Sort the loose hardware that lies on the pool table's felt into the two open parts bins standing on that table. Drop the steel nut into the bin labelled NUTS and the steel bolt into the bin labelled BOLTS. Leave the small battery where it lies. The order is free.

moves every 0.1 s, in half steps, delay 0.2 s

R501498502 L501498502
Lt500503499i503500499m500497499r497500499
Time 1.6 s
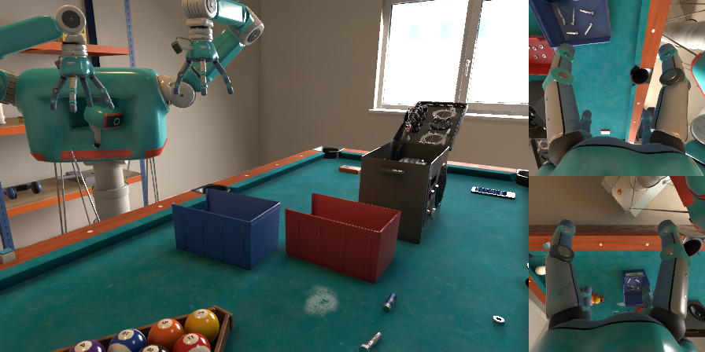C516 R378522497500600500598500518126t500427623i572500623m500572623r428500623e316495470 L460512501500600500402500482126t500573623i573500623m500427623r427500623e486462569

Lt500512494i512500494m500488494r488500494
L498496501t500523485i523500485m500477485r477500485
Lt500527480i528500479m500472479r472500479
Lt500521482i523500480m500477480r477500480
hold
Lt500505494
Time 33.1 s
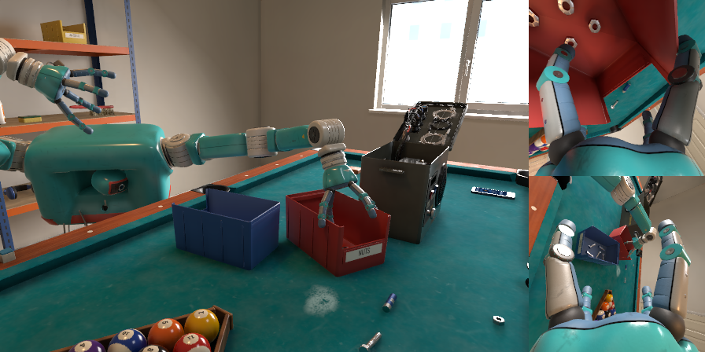C516 R407517462582545535551469420126t500427623i572500623m500572623r428500623e312542461 L553583446525588460585500553126t500584616i572500622m500416616r428500622e499552525

L501498497t500501499i501500500m500499499r499500500
L502492499t500502499i503500500m500498499r497500500
L499482503t500503498i504500500m500497498r496500500
L495470507t500504497i505500499m500496497r495500499
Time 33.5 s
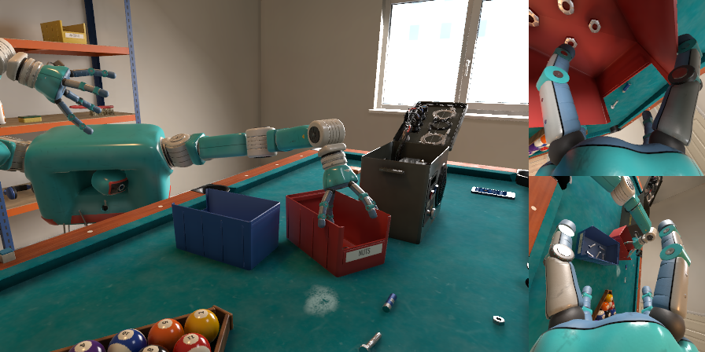C516 R407517462582545535551469420126t500427623i572500623m500572623r428500623e312542461 L553583446525588460585500553126t500585615i574500622m500414615r427500622e499552524

L493460513t500511491i517500488m500487491r482500488
L493456517t500508493i517500488m500490493r483500488
L491454521t500503497m500495496
L488452525i507500495m500503502
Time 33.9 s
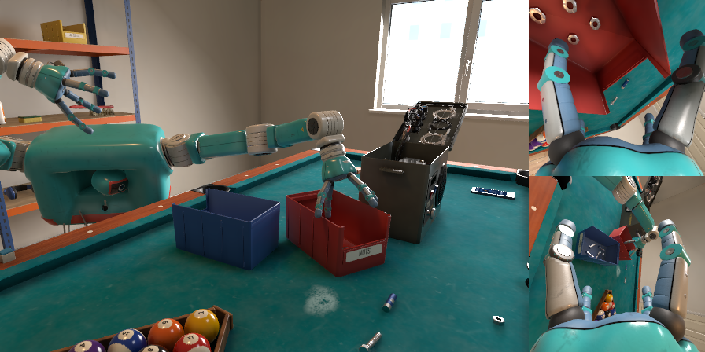C516 R407517462582545535551469420126t500427623i572500623m500572623r428500623e312542461 L552575449525588460585500553126t500595608i589500613m500404608r411500613e499549527

L488454525t500498502
L487460523
L490468519
L492474515
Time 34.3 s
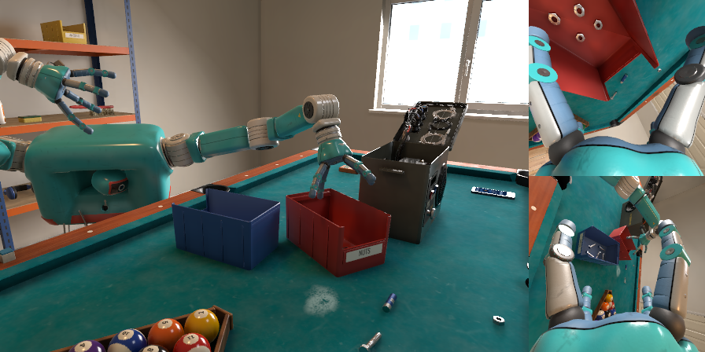C516 R407517462582545535551469420126t500427623i572500623m500572623r428500623e312542461 L550567453525588460585500553126t500593609i593500610m500406610r407500610e501545531

L496484509
hold
hold
hold
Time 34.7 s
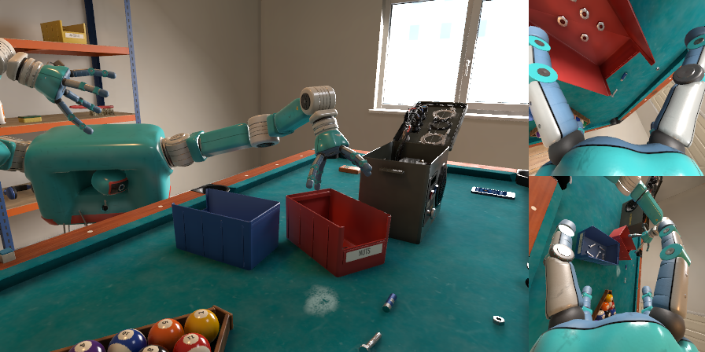C516 R407517462582545535551469420126t500427623i572500623m500572623r428500623e312542461 L549564455525588460585500553126t500593610i593500610m500407610r407500610e501544533

L499496503t500497502m500503502
Lt500491507i501500499m500509507r498500499
Lt500484511i502500499m500516510
Lt500483511m500518511r500500501
Lt500487508r500500501
Lr499500500
Li501500500
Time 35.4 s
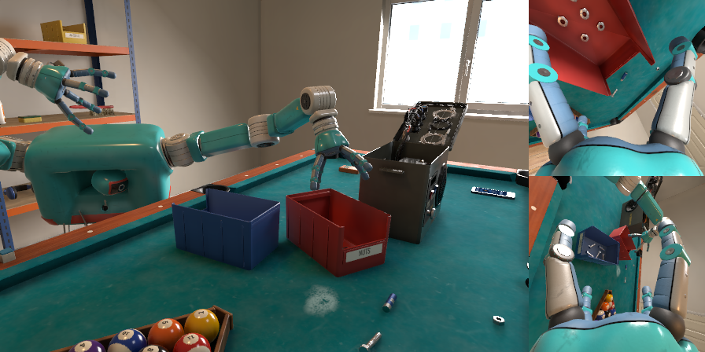C516 R407517462582545535551469420126t500427623i572500623m500572623r428500623e312542461 L549564455525588460585500553126t500577621i595500609m500422620r405500609e501544533

Lr499500499
L499498503499502498500t500496500m500505501
L498498505502506495500t500488499m500513500
L494498510502512492500t500489500
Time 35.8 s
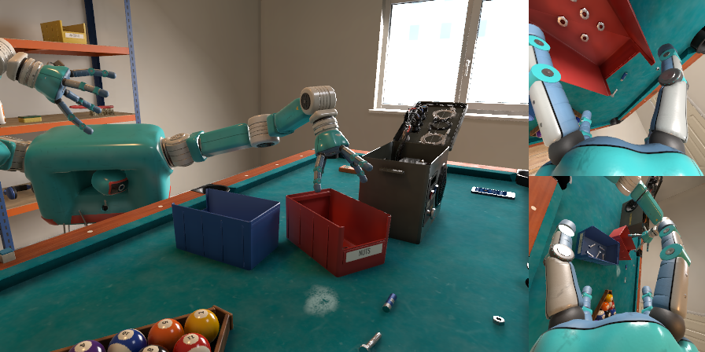C516 R407517462582545535551469420126t500427623i572500623m500572623r428500623e312542461 L549564455525588460585500553126t500572623i597500608m500427623r404500609e501544534

L492500515503518489500t500490499m500511499
L492502518504522486500t500493500m500511500
L491502521505526484500t500494500m500512500
L489502522505528484500t500495500m500512500
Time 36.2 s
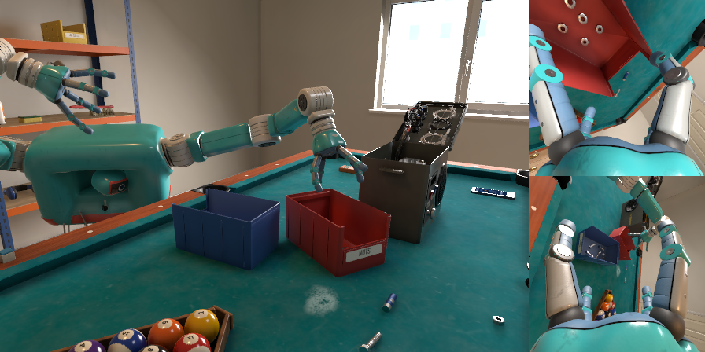C516 R407517462582545535551469420126t500427623i572500623m500572623r428500623e312542461 L548564457527587459589493544105t500559623i596500608m500441623r405500610e503545539

L488502525506530481500t500494500m500512499
L488502525506530481500t500493500m500512496
L488502525506530481500t500492500m500512492
L490504524506530481500t500492500m500514489
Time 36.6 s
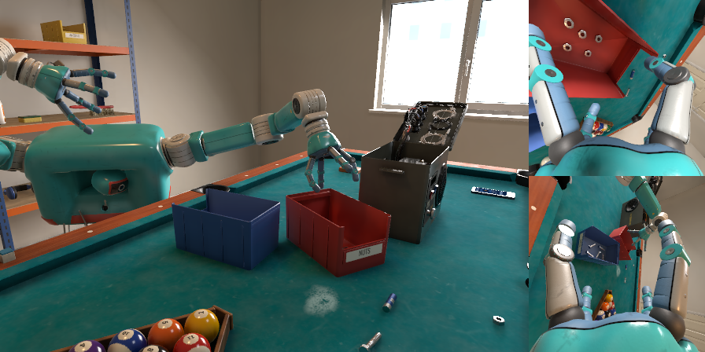C516 R407517462582545535551469420126t500427623i572500623m500572623r428500623e312542461 L545565461530585457595479524084t500552623i596500608m500455623r405500610e504544549

L490504524506530481500t500492498m500512491
L488502525506532481500t500492496m500511495
L488502525506532481500t500490492m500503498
L488504525506530481500t500488489m500505499
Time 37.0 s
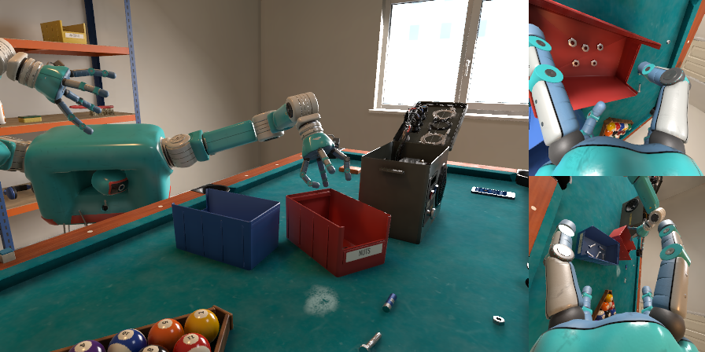C516 R407517462582545535551469420126t500427623i572500623m500572623r428500623e312542461 L543566466532582453593464501059t500543622i596500608m500470612r405500610e504542558

L488506525506530481500t500488492m500503500
L490506524506530481500t500491495
L490506524506530481500t500493498
L489506522506530481500t500504502i499500501m500504498r499500499
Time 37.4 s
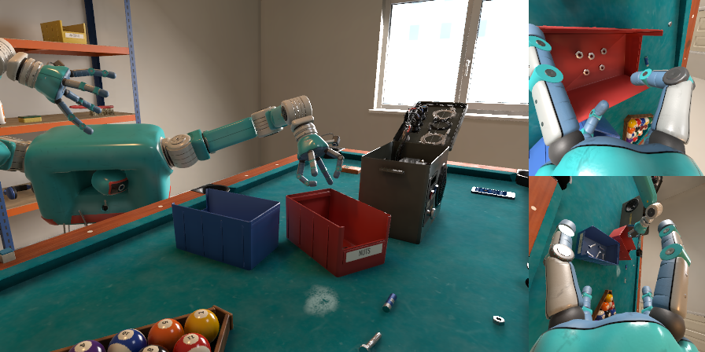C516 R407517462582545535551469420126t500427623i572500623m500572623r428500623e312542461 L541568471533580450584451478040t500529612i596500608m500475611r405500610e503540566

L491508521506530481500t500506502i499500500m500500499
L491508521506530481500t500498500i499500500m500499500
L492510523506530481500i501500499m500498501r498500498e492496532
L492510523506530481500m500499501
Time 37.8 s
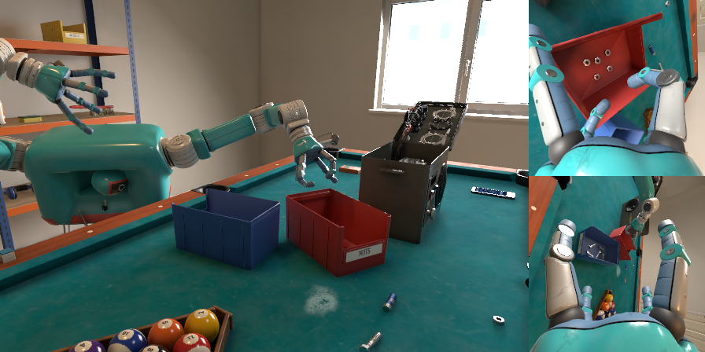C516 R407517462582545535551469420126t500427623i572500623m500572623r428500623e312542461 L539570475533577446569441458039t500530613i595500609m500478610r405500610e501537574

L490510519504530482500i501500500
L490510519505528484500
L493508517506524485500
L494506515504522486500
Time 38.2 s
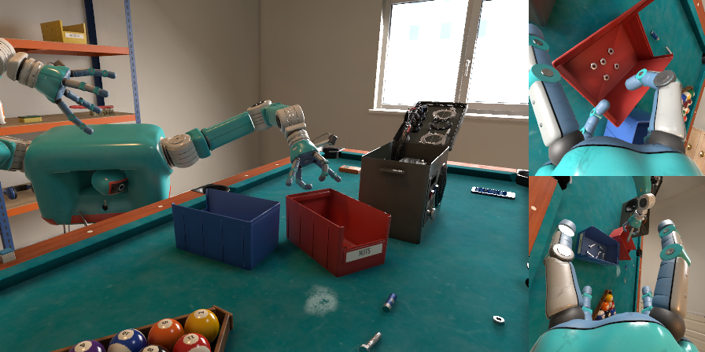C516 R407517462582545535551469420126t500427623i572500623m500572623r428500623e312542461 L537573479531575442549435442034t500524611i597500608m500476611r406500610e499536580

L495506512503516489500
L498502508501512493500
L498500505
hold
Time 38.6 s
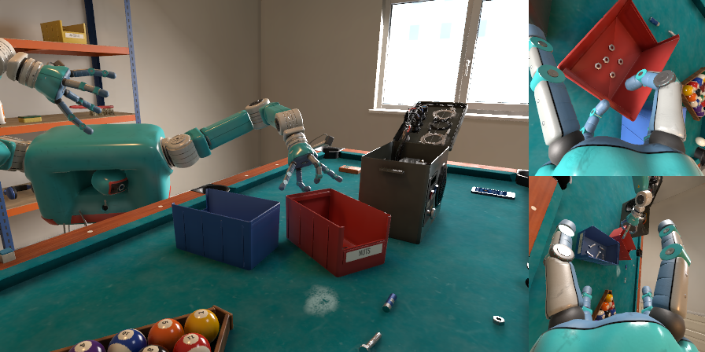C516 R407517462582545535551469420126t500427623i572500623m500572623r428500623e312542461 L535575482529574440534433434034t500524611i596500609m500476611r406500610e498535583

hold
hold
L494506510502498499500
L490516519502496499500
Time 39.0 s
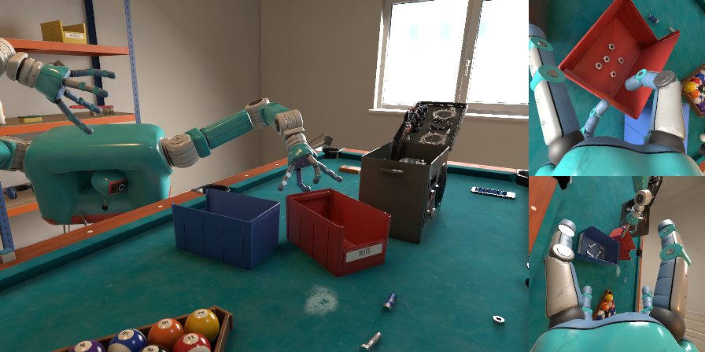C516 R407517462582545535551469420126t500427623i572500623m500572623r428500623e312542461 L535575482529574439532433433034t500524611i596500609m500476611r406500610e498535583

L492528515
L497536506
L498540501
L501534502
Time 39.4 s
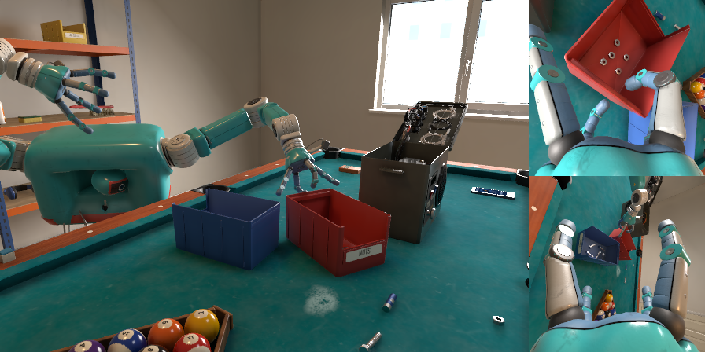C516 R407517462582545535551469420126t500427623i572500623m500572623r428500623e312542461 L534581484530574440533433433034t500524611i596500609m500476611r406500610e496534585

L499526503
L499520503
hold
hold
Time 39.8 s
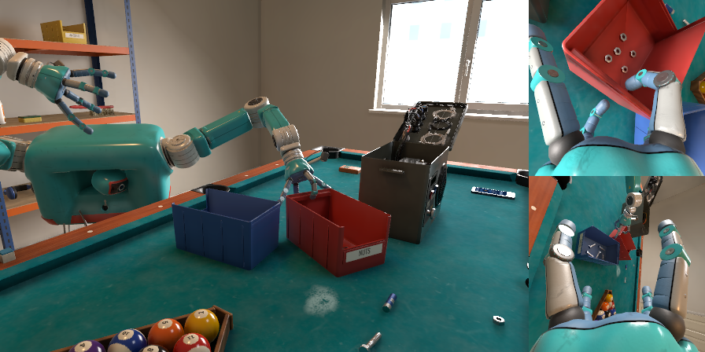C516 R407517462582545535551469420126t500427623i572500623m500572623r428500623e312542461 L534588484530574440533433433034t500524611i596500609m500476611r406500610e497534584

L498498501
hold
hold
L501496502t500496500m500504500
